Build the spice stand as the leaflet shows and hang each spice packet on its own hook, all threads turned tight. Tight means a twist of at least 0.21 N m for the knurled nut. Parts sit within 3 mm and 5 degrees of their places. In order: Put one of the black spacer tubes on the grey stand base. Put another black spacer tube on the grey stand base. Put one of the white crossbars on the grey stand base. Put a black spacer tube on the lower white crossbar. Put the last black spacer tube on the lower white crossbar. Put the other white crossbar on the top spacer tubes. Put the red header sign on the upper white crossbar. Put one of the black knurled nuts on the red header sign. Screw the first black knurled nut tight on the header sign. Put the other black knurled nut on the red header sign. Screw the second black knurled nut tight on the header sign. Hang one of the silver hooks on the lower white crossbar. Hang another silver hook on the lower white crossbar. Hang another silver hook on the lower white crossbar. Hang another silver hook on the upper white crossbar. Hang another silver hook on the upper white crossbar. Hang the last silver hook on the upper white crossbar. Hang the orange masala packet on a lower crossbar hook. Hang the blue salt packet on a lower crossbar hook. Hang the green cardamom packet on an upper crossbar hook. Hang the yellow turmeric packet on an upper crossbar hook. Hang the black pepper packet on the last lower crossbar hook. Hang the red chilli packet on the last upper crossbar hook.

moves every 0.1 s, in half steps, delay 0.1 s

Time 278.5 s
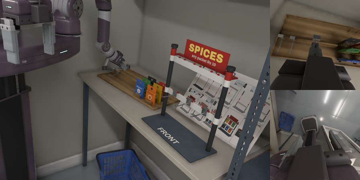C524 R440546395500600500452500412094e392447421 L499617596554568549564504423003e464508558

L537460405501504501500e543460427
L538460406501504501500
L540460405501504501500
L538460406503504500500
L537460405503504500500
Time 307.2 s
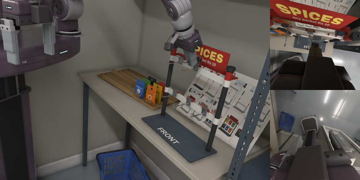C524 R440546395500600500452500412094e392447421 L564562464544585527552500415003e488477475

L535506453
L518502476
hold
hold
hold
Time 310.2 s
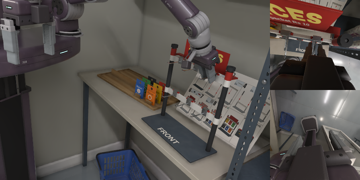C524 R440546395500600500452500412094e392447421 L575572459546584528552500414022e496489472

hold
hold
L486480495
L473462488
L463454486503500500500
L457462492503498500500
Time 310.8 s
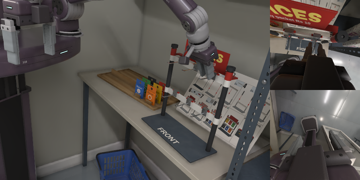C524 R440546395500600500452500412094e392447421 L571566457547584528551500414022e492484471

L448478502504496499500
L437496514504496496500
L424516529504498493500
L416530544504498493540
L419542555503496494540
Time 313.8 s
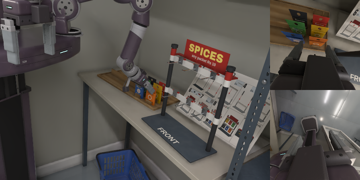C524 R440546395500600500452500412094e392447421 L529624542554571545565500424079e506515516

L524522507499500499500
L530528512
L527528515
L520524514
L511516511
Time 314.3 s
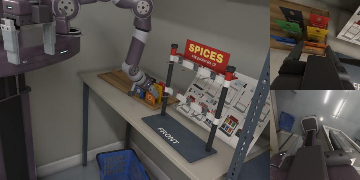C524 R441546395500600500452500412094e392447421 L536632545554571545565499424079e507522519

hold
hold
hold
L497498500500500500496
hold
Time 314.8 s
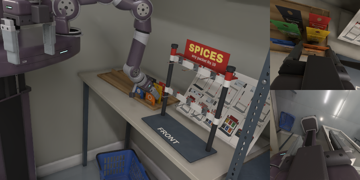C524 R440546395500600500452500412094e392447421 L537633546554571545565499424075e507523520

L499498499501500499496
hold
L497498500500500500496
L497498500
L497496500499500499496
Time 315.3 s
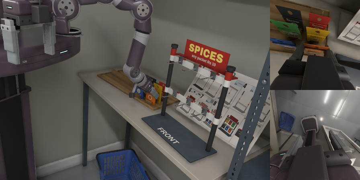C524 R440546395500600500452500412094e392447421 L537633546554571545565499424067e507523520

hold
L499498499500500500496
L499498499
hold
hold
hold
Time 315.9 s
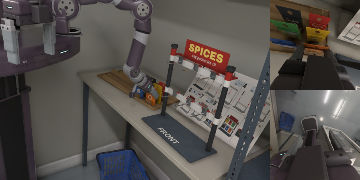C524 R440546395500600500452500412094e392447421 L537633546554571545565499424066e507523520

hold
L496498499
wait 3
L497474500
L497452500
L499446499
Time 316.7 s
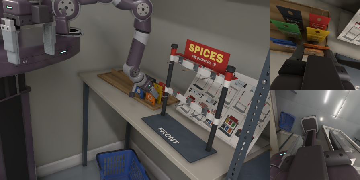C524 R441546395500600500452500412094e392447421 L537629546554571545565499424066e506518520

L497452494
L497466475501504504500
L495484453500510508500
L492498425497516514500
L486506403495520517500
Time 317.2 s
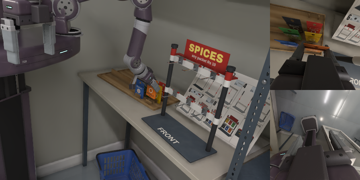C524 R440546395500600500452500412094e392447421 L536621539553573542561501421066e506509512

L489510391493522518500
L496512390492522517500
L506512391492518517500
L517512391493514518500
L528510396496510516500
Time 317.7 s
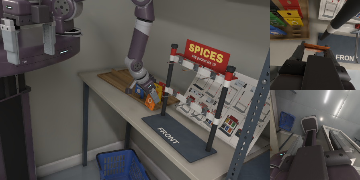C524 R440546395500600500452500412094e392447421 L535624509546584529545506411066e505507491

L533508401497506511500
L537504402
L538498403500500497500
L537492402503496491500
L534486402503494486500
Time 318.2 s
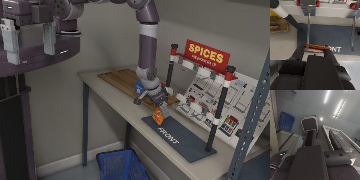C524 R440546395500600500452500412094e392447421 L546625480544586528543507410066e502510472

L533480401504494479500
L533476401504494476500
L540472413504494476500
L549468430504494479500
L550472454503494483500
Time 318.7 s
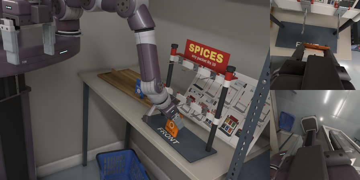C524 R440546394500600500452500412094e392447421 L555620457556576534549502413066e496517457

L542478474503496489500
L524486490501498493500
hold
hold
hold
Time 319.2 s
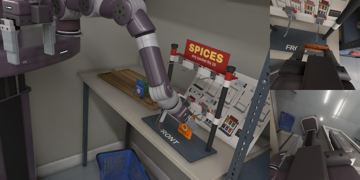C524 R440546395500600500452500412094e392447421 L563616451561571536552500414066e495520456

hold
hold
L501500504
hold
hold
hold
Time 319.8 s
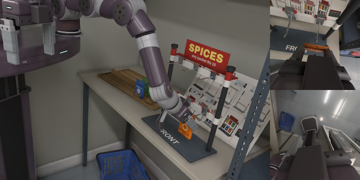C524 R440546395500600500452500412094e392447421 L563616452561571536552500414066e496520456

L510502507
L523506514
L531506519499502501500
L531504522
L530500521
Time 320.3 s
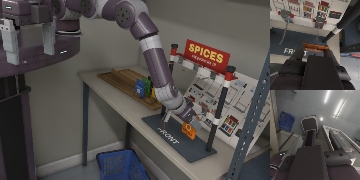C524 R440546395500600500452500412094e392447421 L569617455560571536551500414066e499523460

L524500518
L516500510
L504498504
hold
hold
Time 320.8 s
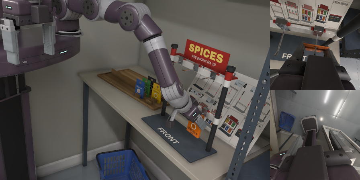C524 R440546395500600500452500412094e392447421 L573618457560571536551500414066e500525462

hold
hold
hold
L497498500
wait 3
L497502503
L499506504500500500511
hold
L499500501
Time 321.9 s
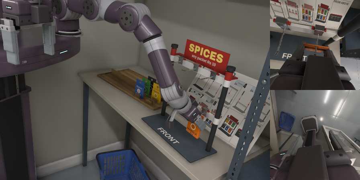C524 R440546395500600500452500412094e392447421 L573619458560571536551500414076e500526462

hold
hold
hold
hold
hold
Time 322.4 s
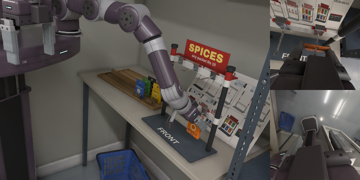C524 R440546395500600500452500412094e392447421 L573619458560571536551500414077e500526462

L477492489
L459486477
L447482471
L444486474
L446496495499498501500
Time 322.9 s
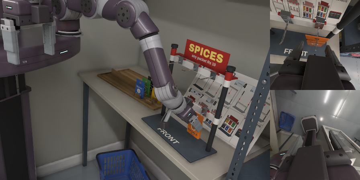C524 R440546395500600500452500412094e392447421 L564617453561571535551500414077e496520457

L448508519499498504500
L446516550497496506500
L442522574497496506503
L440522590499496507500
L443520596500494508500
